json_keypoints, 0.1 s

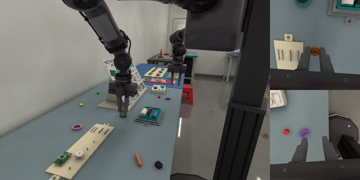R 289 -240 111, 0 0 -100, -94 -34 0, 30. L 309 244 89, 0 0 -100, -94 -34 0, 18. Base. Camera -124 741 391, 57 -76 -31, -80 -61 3
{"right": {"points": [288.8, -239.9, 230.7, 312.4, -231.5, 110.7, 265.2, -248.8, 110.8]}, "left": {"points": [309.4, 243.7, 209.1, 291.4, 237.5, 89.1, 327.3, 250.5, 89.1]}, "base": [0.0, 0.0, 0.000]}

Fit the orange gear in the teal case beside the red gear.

{"right": {"points": [288.9, -240.0, 230.5, 312.4, -231.6, 110.5, 265.2, -248.8, 110.6]}, "left": {"points": [307.0, 191.4, 211.1, 297.7, 188.0, 91.1, 316.5, 194.8, 91.1]}, "base": [0.0, -0.1, 0.000]}
